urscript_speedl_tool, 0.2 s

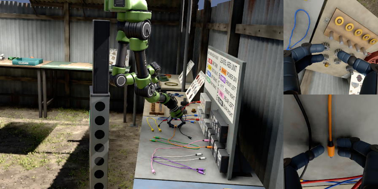R 287 765 2117, 2 99 16, -100 0 9, 24, tips 0 -21 129, 12 20 130, -12 20 130. L 147 574 2415, 25 96 9, -35 0 94, 24, tips 0 21 129, 12 -20 130, -12 -20 131. Base. Camera 766, 1 24 97, 100 -5 0

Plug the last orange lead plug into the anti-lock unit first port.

speedl(in_tool([0.000, 0.000, 0.000, 0.00, 0.00, 0.00]), a=5) # right
rq_move(211) # right
set_thumb([0.000, 0.015, 0.000]) # right
set_index([0.000, -0.015, 0.000]) # right
set_middle([0.000, -0.010, 0.000]) # right
speedl(in_tool([0.000, 0.000, 0.000, 0.00, 0.00, 0.00]), a=5) # left
rq_move(205) # left
set_thumb([0.000, 0.000, 0.000]) # left
set_index([0.000, 0.000, 0.000]) # left
set_middle([0.000, 0.000, 0.000]) # left
set_base([0.000, 0.000, 0.00])
